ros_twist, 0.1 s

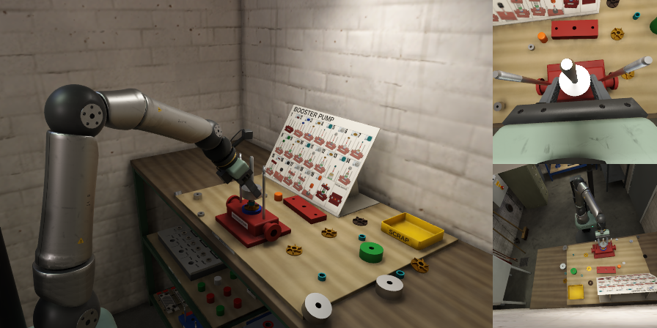R 561 177 138, 58 0 -82, 0 -100 0, 57. Base. Camera 27 -688 597, 48 80 -35, 85 -52 -1

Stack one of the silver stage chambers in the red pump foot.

twist: {linear: {x: -0.001, y: 0.005, z: -0.110}, angular: {x: 0.00, y: 0.00, z: 0.00}}
gripper: {position: 0.052}
cmd_vel: {linear: {x: 0.000, y: 0.000}, angular: {z: 0.00}}
